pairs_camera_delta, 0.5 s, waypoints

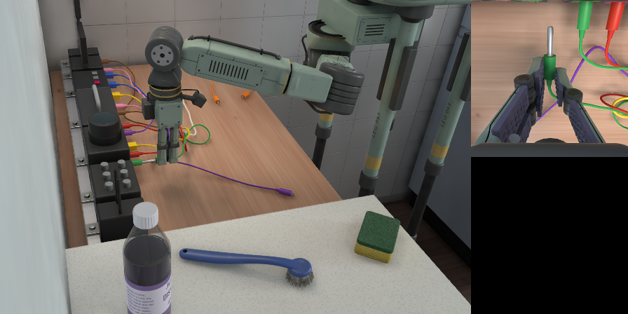R -151 -7 1115, -6 82 57, -34 -55 76, 12. Base. Camera 714, 7 -83 -56

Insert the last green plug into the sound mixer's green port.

position x=-8 y=+35 z=-8 rotation rx=-0.4 ry=-0.6 rz=-0.2 grip=-12 | base forward=+0 left=+0 turn_left=+0.0
